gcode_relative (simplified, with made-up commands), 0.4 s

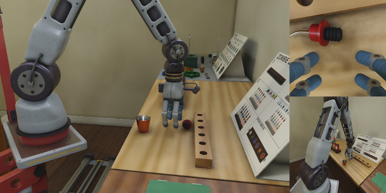R 703 -209 35, 1 0 -100, -79 -61 0, 49, tips 18 -33 147, 18 33 147, -18 33 147, -18 -32 146. Base. Camera 148 -830 400, 54 78 -31, 82 -57 -1

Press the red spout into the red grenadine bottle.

G91 G1 X0.5 Y0.0 Z7.5 A0.0 B0.0 C0.8 S53.3
M100 (thumb) 0.0 1.6 0.0
M100 (index) 0.0 -2.1 0.0
M100 (middle) 0.0 -1.3 0.0
M100 (ring) 0.0 1.7 0.0
